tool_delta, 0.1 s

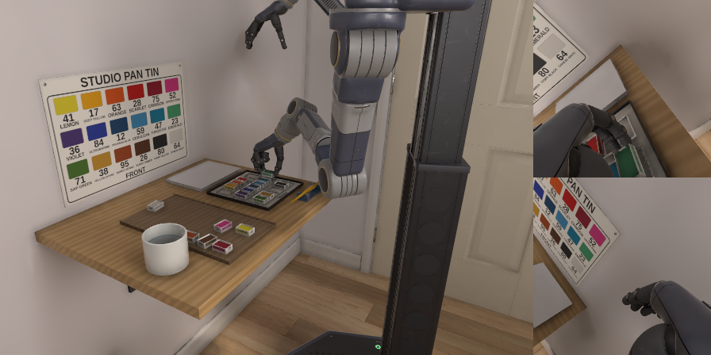R -1 86 1371, 0 100 0, -98 0 18, 96, tips 15 -12 123, 21 106 124, 4 106 125, -13 107 122, -28 104 102. L 7 455 1188, -1 100 0, 86 1 -52, 34, tips 15 -22 124, 24 -71 125, 6 -72 125, -10 -42 56, -22 -42 51. Base. Camera 495, 0 37 93, 100 0 0

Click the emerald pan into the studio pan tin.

R500500500 L500500509500500500485t502473492i498514496m500513495r500501501l500500500 B500500500
